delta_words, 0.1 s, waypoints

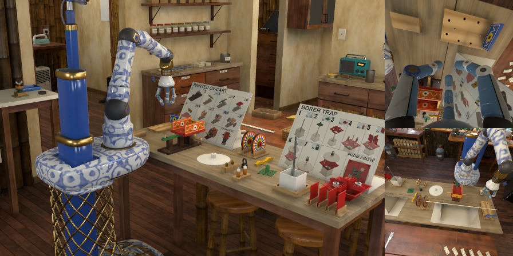R -135 578 2443, -1 100 0, 90 1 45, 29, tips 0 -23 146, 19 12 146, -20 11 146. Base. Camera 751, 0 28 96, 100 -1 0

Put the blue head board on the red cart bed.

R left 7 down 17 away 58 ccw 11 close 1t500500500i499500500m500500500 B500500500
